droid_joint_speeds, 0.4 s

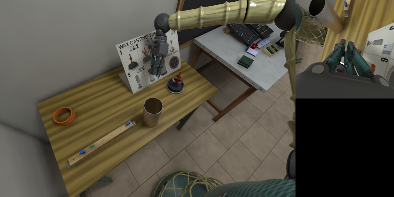R joints 123 46 44 91 152 79 126, 724 -255 176, -37 48 -79, 87 -12 -48, 9. Torso joints 588. Base. Camera 414 147 707, 35 -40 -85, -69 -72 6

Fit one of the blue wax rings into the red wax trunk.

[-0.03, 0.18, -0.08, -0.21, -0.01, 0.43, -0.15, 0.94, 0.001, 0.000, 0.000, 0.000]
